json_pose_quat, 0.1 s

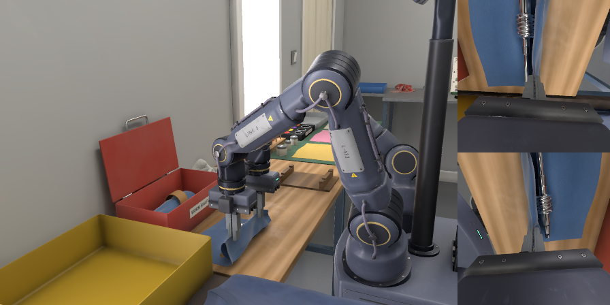R 387 108 60, -1 1 -100, 100 0 -1, 2. L 390 256 62, 0 0 -100, -100 0 0, 2. Camera -61 1112 560, 45 -85 -28, -89 -46 -4
{"right": {"position": [0.387, 0.108, 0.060], "rotation": [0.004, -0.708, -0.706, -0.001], "gripper": 0.002}, "left": {"position": [0.390, 0.256, 0.062], "rotation": [0.001, 0.707, -0.707, 0.000], "gripper": 0.002}}

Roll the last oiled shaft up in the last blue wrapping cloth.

{"right": {"position": [0.398, 0.107, 0.060], "rotation": [0.001, -0.709, -0.706, -0.003], "gripper": 0.000}, "left": {"position": [0.403, 0.256, 0.059], "rotation": [0.000, 0.707, -0.707, 0.001], "gripper": 0.000}}
